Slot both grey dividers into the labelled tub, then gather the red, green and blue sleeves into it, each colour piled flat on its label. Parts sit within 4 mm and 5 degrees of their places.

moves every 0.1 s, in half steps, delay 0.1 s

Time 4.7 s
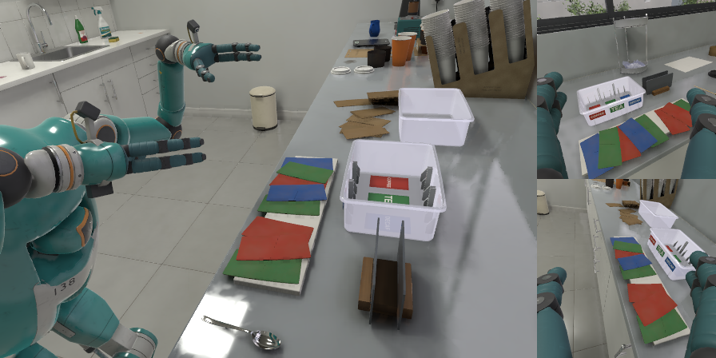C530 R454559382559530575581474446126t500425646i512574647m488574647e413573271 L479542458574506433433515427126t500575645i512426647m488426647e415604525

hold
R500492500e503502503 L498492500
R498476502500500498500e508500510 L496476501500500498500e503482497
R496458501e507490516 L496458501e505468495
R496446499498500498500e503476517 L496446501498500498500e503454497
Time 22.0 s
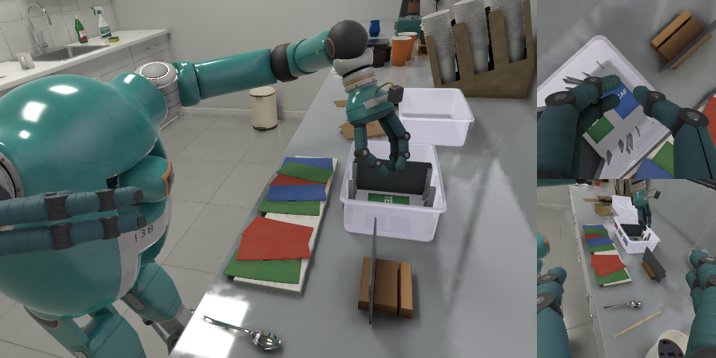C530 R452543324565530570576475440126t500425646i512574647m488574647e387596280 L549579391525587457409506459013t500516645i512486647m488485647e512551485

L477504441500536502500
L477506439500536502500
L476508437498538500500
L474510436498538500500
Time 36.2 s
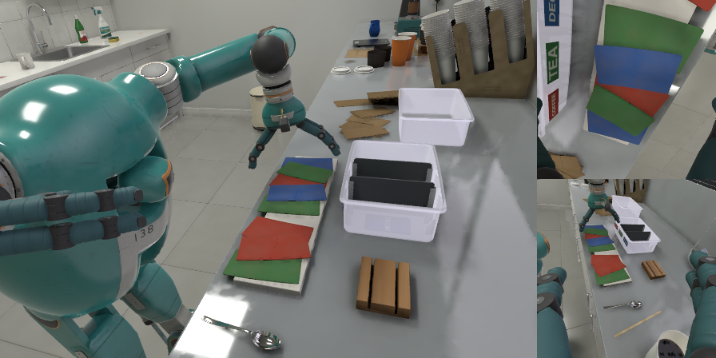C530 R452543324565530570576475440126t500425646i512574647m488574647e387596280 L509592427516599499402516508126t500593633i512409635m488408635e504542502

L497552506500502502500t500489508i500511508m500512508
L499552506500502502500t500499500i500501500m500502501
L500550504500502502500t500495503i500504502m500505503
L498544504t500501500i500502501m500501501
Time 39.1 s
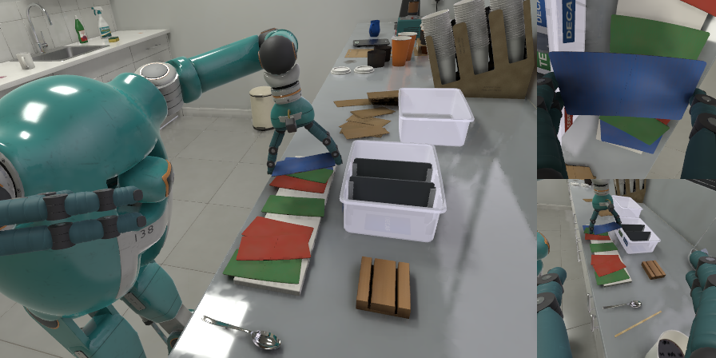C530 R452543324565529570576475440126t500425646i512574647m488574647e387596280 L514591424518598494403519514126t500576645i512425646m488426647e504543502

L573458444495508477500
L582470442496508481500
L586484442499508492500
L588498442503508504500
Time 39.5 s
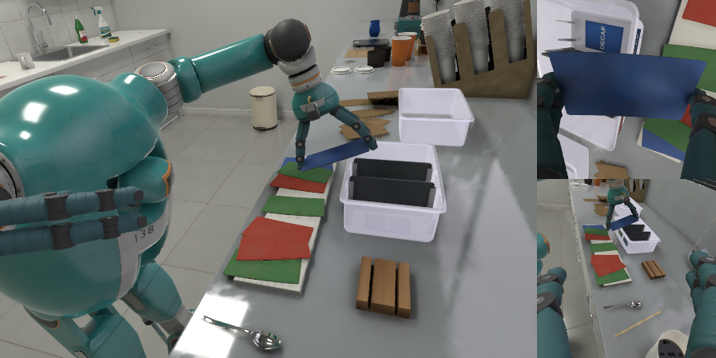C530 R452543324565530570576475440126t500425646i512574647m488574647e387596280 L529580412534593489408536519126t500576645i512425646m488426647e509541492

L585514446506506515500
L581524449509506525500
L567526460511506526500
L550522470508506519500
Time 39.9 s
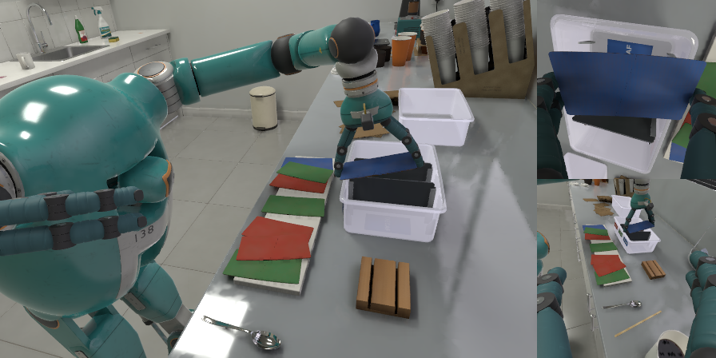C530 R452543324565530570576475440126t500425646i512574647m488574647e387596280 L547582400523597492406525525126t500576645i512425646m488426647e513544475

L528514483505504511500
L511506495501500504500
hold
hold
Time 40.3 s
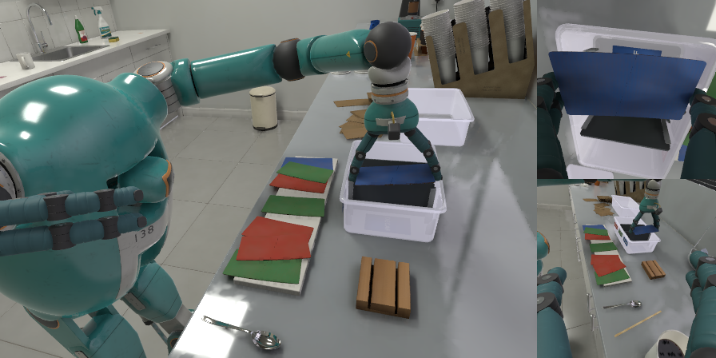C530 R452543324565530570576475440126t500425646i512574647m488574647e387596280 L554585396513599496405514528126t500576645i512425646m488426647e514544464

L500502500
L500512502500504500500
L501526506498506498500
L501546506
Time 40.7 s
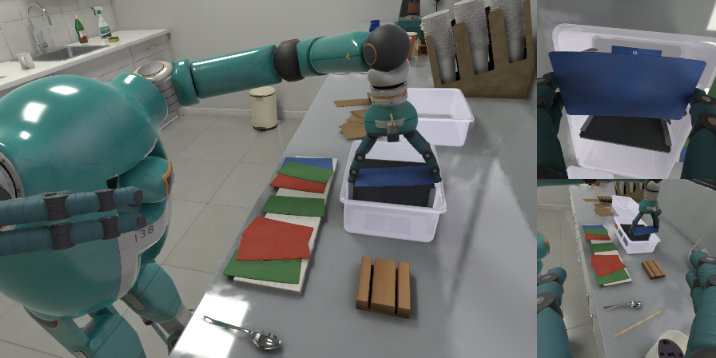C530 R452543324565529570576475440126t500425646i512574647m488574647e387596280 L554587396513599495406514530126t500576645i512425646m488426647e514545465

L501560504500502500500
L500564500
L500558498
L500544500
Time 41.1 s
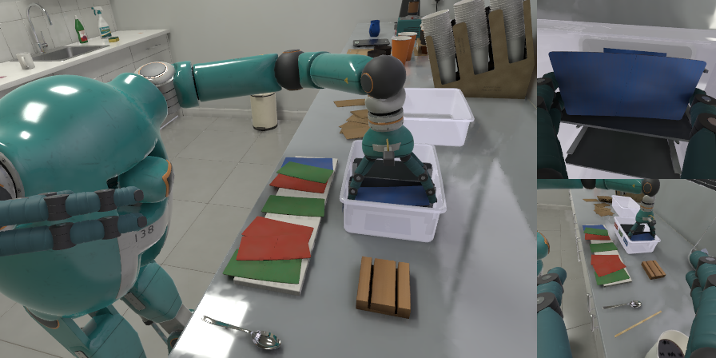C530 R452543324565530570576475440126t500425646i512574647m488574647e387596280 L554600397513599495406514531126t500576645i512425646m488426647e515551467

L500530500t500494502i500505502m500503501
L500514500t500498501i500502501m500501501
L500506500t500501500i500499500m500499500
Lt500502499i500498499m500498499
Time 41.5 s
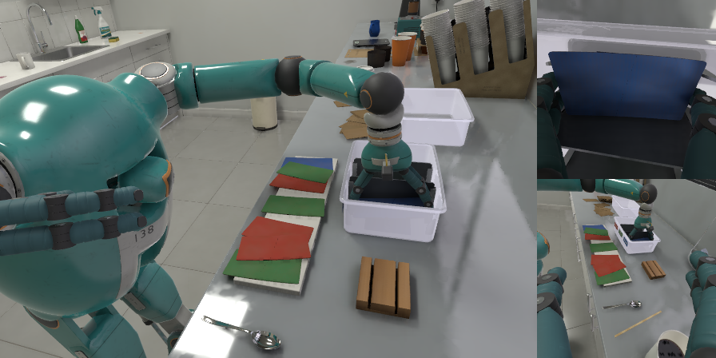C530 R452543324565530570576475440126t500425646i512574647m488574647e387596280 L554605397513599495406514531126t500576645i512424646m488425646e515554468

L500500500
hold
hold
hold
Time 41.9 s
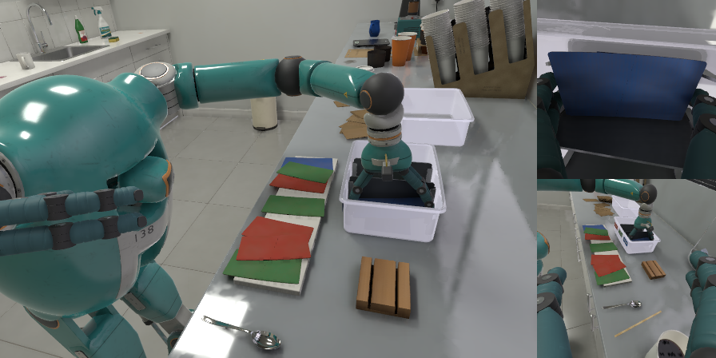C530 R452543324565530570576475440126t500425646i512574647m488574647e387596280 L554606397513599495406514531126t500578644i512423645m488424646e515555468

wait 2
Lt500502499i500498499m500498499
hold
Lm500499499
Li500498498
Lt500502498
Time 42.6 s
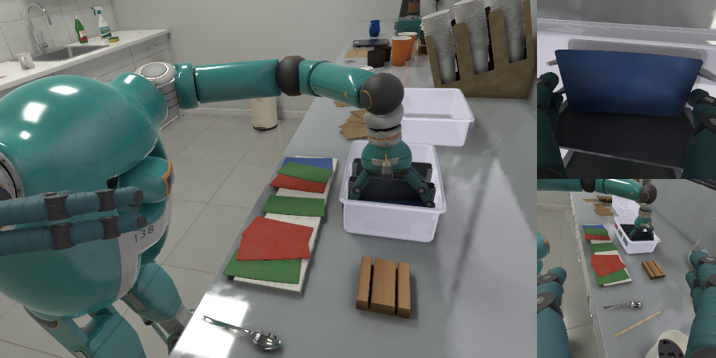C530 R452543324565530570576475440126t500425646i512574647m488574647e387596280 L554605397513599494406515531126t500578644i512423645m488423645e515555468

Lt500503498i500497498
hold
Li500496499
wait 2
Li500495498
Lt500498501i500501500
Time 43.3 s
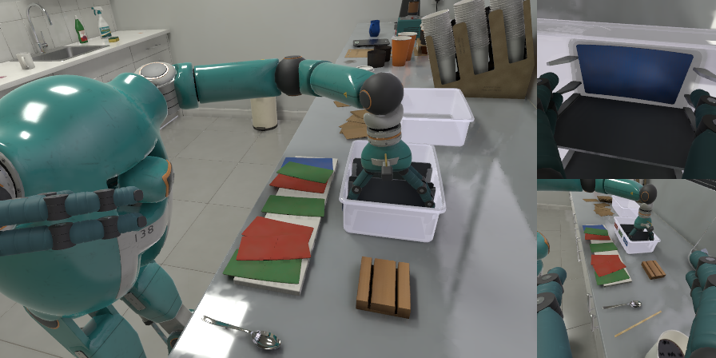C530 R452543324565530570576475440126t500425646i512574647m488574647e387596280 L554605397514599494406515531126t500578643i512423645m488423645e515555468

Lt500494503i500503501m500503501
Lt500491504i500506502m500505502
Lt500493503
Lt500502500i500500501m500500501
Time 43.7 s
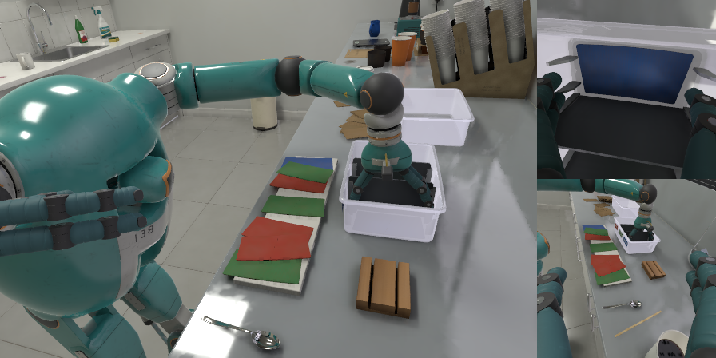C530 R452543324565530570576475440126t500425646i512574647m488574647e387596280 L554605397513599494406515531126t500572647i512426646m488426646e515555468

Lt500505498m500499500
hold
hold
L500482500
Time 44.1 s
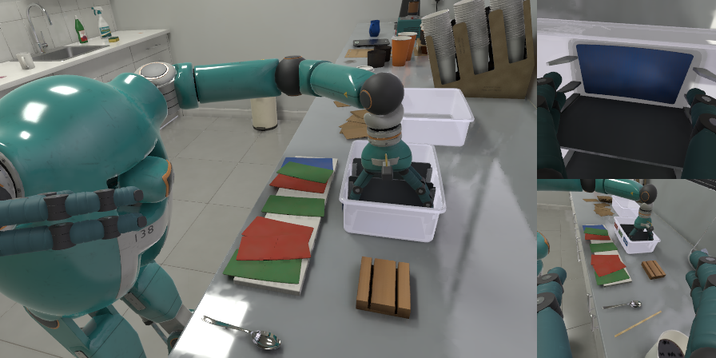C530 R452543324565530570576475440126t500425646i512574647m488574647e387596280 L554605397513599495406514531126t500575645i512425646m488425646e515555468

L500460500
L500432500
L498414500
L488404497498498498500
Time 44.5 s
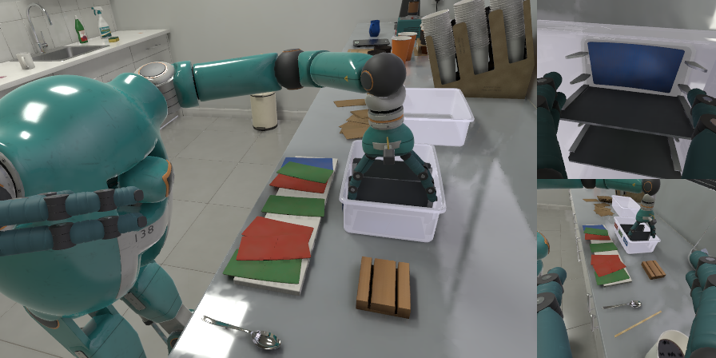C530 R452543324565530570576475440126t500425646i512574647m488574647e387596280 L554595397514599495406515531126t500576645i512425646m488425646e515550467

L473412493497496494500t500503498i500497498m500497498
L439444485494494485500
L410482479493492479500
L396502477491490477500
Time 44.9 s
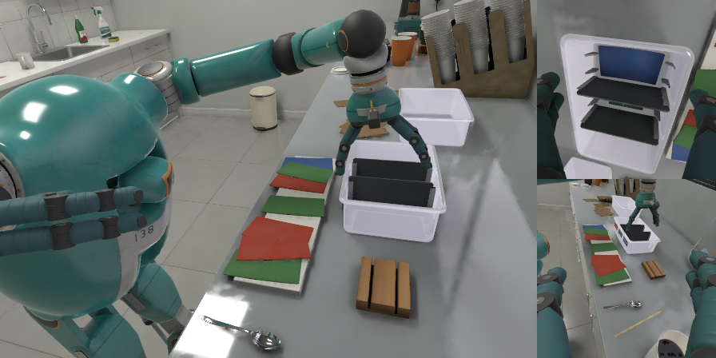C530 R452543324565529570576475440126t500425646i512574647m488574647e387596280 L545580394522597492407523527126t500578643i512423645m488423645e514542468

L394506475491488479500m500499500
L397510471494488485500
L399516469497488494500
L401522468500486504500e498480449
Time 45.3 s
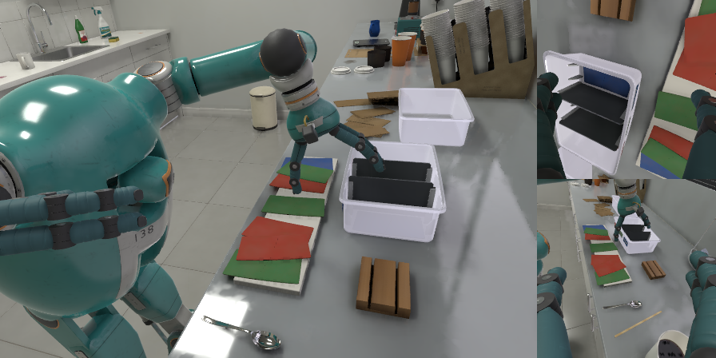C530 R452543324565530570576475440126t500425646i512574647m488574647e387596280 L525581390535593488409537519126t500579643i512422645m488422644e514541469

L405526468503484512500e495478439
L411530469506484521500e496492435
L419534470507484527500e493492441
L439526474505486523500e493490457
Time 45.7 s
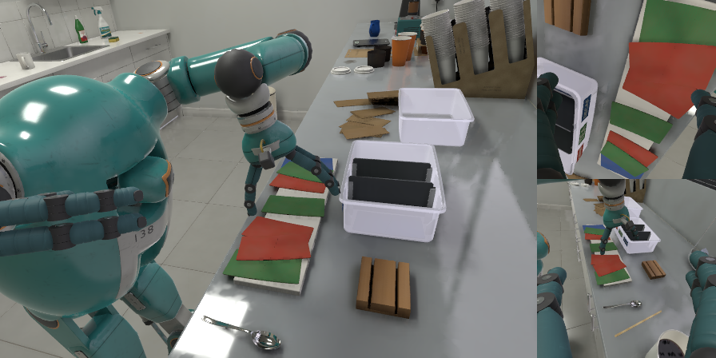C530 R452544324565530570576475440126t500425646i512574647m488574647e387596280 L502588383527596495404527508126t500579643i512422645m488422644e513539457

L458516483504492515500
L479512493503496508500
hold
hold
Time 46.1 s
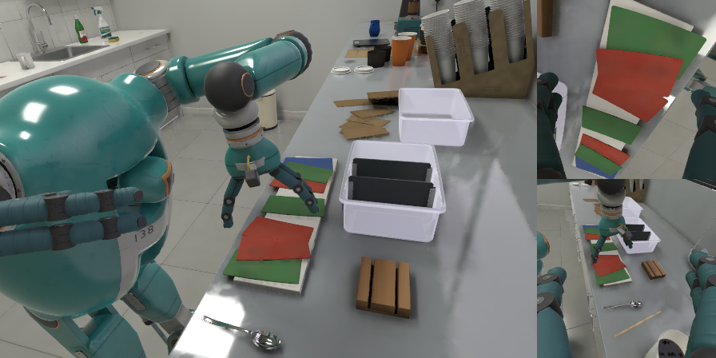C530 R452544324565530570576475440126t500425646i512574647m488574647e387596280 L494591380518598499402518503126t500579643i512422645m488422644e512538449

L495516507500502504500
L488534517501502506500
L492560515501502506500
L497576508
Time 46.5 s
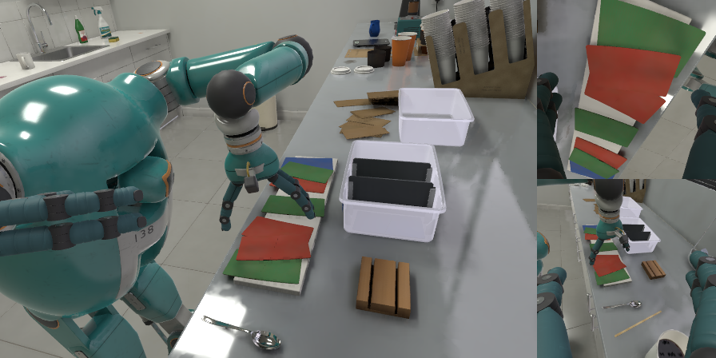C530 R452543324565530570576475440126t500425646i512574647m488574647e387596280 L492594381515599500401515503126t500579643i512422645m488422644e513540451

L498572504
L500550500
L508524499
L516508500
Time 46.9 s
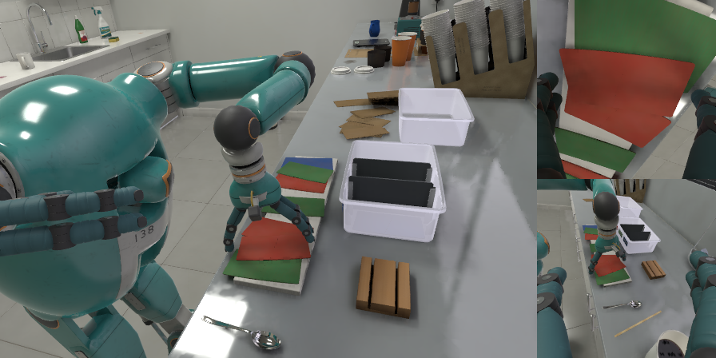C530 R452543324565530570576475440126t500425646i512574647m488574647e387596280 L492608382514599500401514504126t500579643i512422645m488422644e514549451

L520500500
L522500501
L522500499500500502500
L520502498499500506500
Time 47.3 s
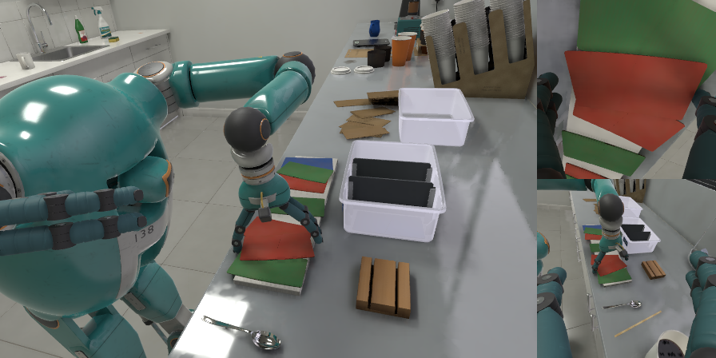C530 R452543324565530570576475440126t500425646i512574647m488574647e387596280 L496609382514599499401514504126t500579643i512422645m488422644e514550453

L512510499500500516500
L504516500501500524500t500494502i500504502m500505502
L500512500500500516500i500505502
L498502500499500506500t500495502i500505502m500505502
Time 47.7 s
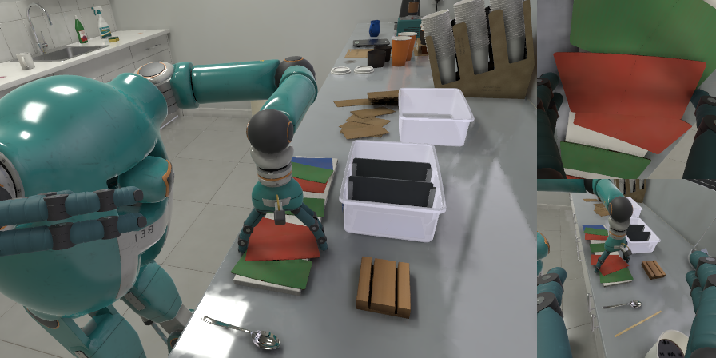C530 R452543324565530570576475440126t500425646i512574647m488574647e387596280 L498612382501600500400501504126t500576644i512424645m488424645e514552455

L496498500t500502500i500499500m500504501
Lt500500501i500501501
Lt500496502i500504501m500505502
Lt500492503i500505502
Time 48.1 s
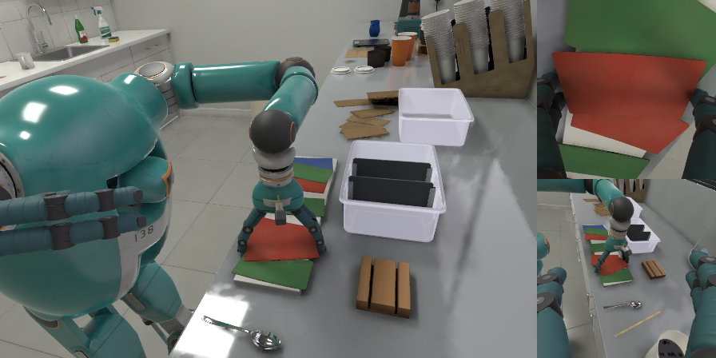C530 R452543324565530570576475440126t500425646i512574647m488574647e387596280 L498611382500600500400500504126t500577644i512424646m488427646e514553455

Lt500492503i500506502m500506501
Lt500491504i500506502m500507501
L500498500
L502482502500500498500
L503462508500502496500t500492503
